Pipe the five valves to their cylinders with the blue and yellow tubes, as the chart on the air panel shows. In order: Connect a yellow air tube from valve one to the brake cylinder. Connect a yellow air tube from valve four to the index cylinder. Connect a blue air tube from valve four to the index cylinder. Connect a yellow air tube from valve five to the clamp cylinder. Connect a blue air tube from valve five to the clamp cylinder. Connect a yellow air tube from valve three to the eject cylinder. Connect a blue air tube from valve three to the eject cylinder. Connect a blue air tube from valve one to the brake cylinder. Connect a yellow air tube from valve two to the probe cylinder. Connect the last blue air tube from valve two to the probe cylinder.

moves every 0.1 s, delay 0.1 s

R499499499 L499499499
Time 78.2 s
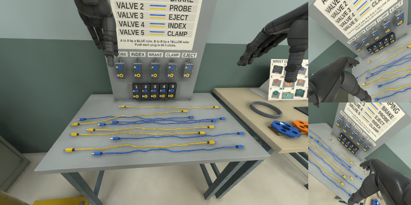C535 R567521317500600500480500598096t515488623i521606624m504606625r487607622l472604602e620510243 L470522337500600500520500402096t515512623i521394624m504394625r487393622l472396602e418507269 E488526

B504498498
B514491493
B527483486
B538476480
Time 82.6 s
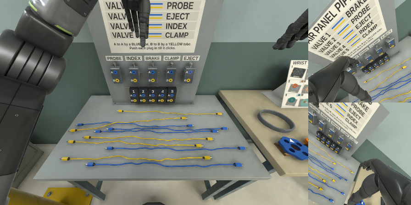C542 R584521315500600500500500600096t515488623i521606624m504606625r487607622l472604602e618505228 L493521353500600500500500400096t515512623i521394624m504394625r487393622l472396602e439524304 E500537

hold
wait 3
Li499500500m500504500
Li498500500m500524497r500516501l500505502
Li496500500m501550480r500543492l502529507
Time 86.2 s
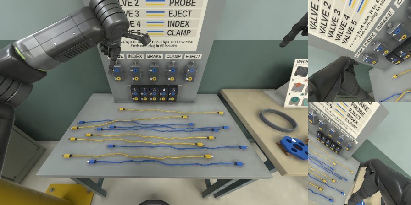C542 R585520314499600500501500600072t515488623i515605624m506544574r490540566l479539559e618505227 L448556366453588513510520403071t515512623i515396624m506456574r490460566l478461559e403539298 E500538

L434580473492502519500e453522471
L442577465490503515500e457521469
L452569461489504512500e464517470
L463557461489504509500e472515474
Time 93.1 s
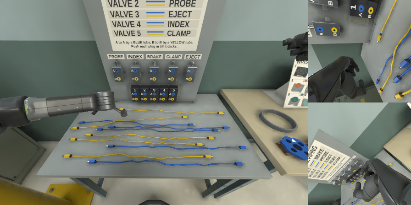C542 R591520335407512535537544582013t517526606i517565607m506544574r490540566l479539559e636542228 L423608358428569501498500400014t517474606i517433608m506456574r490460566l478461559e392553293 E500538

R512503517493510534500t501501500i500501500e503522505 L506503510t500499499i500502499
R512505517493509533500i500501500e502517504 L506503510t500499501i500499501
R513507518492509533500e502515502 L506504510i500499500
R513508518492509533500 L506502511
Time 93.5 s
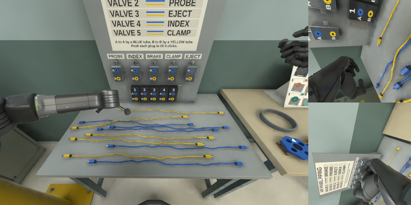C542 R598521343418471550519568571013t518528606i517566608m506544574r490540566l479539559e637549229 L426609363428569501498500400013t517473607i518434608m506456574r490460566l478461559e396554296 E500538

R512511519491508533500 L507504510500501500500
R512514519490508533500 L506504510
R512516520490508534500 L507503510
R512519520489508533500 L506503510
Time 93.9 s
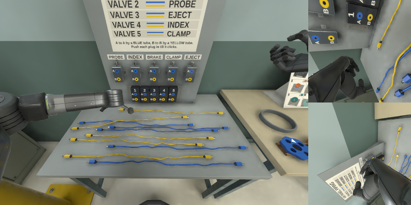C542 R603525350439449561496578562013t518528606i517567608m506544574r490540566l479539559e637552230 L428611367428569501498500400013t517473607i517433608m506456574r490460566l478461559e400555299 E500538

R510521520489507533500 L507503510
R509524520489507533500 L506503510
R508526520489507533500 L507503510
R507530520488507533500 L507503510
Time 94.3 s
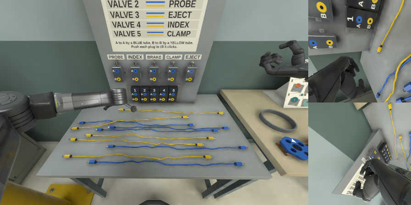C542 R609535360476438575462577551013t518528606i517567608m506544574r490540566l479539559e637559235 L432613371428569501498499400013t517473607i517433608m506456574r490460566l478461559e404556301 E500538

R505529519488507531500 L507502510
R502527516489506527500 L505502508
R501524513491506523500 L504502507
R500521510492505519500 L503502505
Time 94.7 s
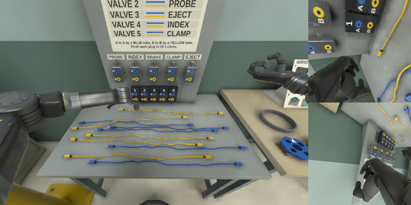C542 R612547368505447584439565545013t518528606i517567608m506544574r490540566l479539559e636562239 L434614375428569501498500400013t517473607i517433608m506456574r490460566l478461559e408558303 E500538

R500514506495503513500 L502500503
R499509503496502508500 L501500501
R499506502497501505500 L500499501
R497504502498501504500e500493503 L500500501e501501501
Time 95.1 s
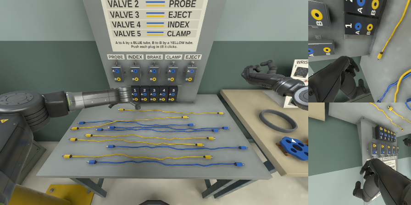C542 R613552370514452587432559544013t518528606i517567608m506544574r490540566l479539559e636561241 L435615376428569502497500400013t517473607i517433608m506456574r490460566l478461559e409558304 E500538

R497505503498501504500e500490504 Le502498501
R498504502498501505500e500487503 L500500500
R500504501498502505500e500488502 L500499501e501497500
R499505500498501504500e500491502 Le500501500
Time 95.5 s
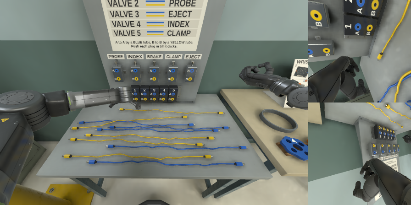C542 R613554371519456588429556543013t518528606i517567608m506544574r490540566l479539559e636557242 L435615377428569502497500400013t517473607i517433608m506456574r490460566l478461559e410558304 E500538

R499506501498501504500e500495503 L500501500
R499505502498501504500 L500499501
R499506502497502505500 L500500501
R498505502497502505500 L500500501
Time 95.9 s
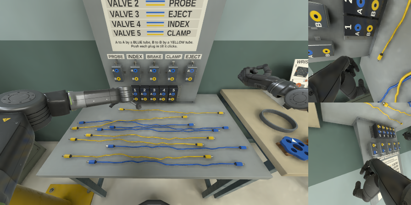C542 R613557372523460589427553543013t518528606i517567608m506544574r490540566l479539559e636555243 L436615377428569502497500400013t517473607i517433608m506456574r490460566l478461559e410558304 E500538

R498505502498502505500
R496516506495503511500 L502501503
R495533511490506521500 L504503506500501500500
R492544515486510528500 L506505509
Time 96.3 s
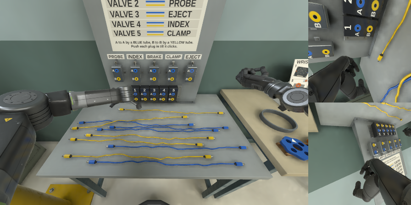C542 R613564375532470590421544543013t518528606i517567608m506544574r490540566l479539559e635553247 L437616379428569502497500400013t517473607i517433608m506456574r490460566l478461559e412558305 E500538

R491550515484512530500 L505506510
R489552513484513530500 L505507510
R488553511484514529500 L505507509
R487554509484516528500 L505507508
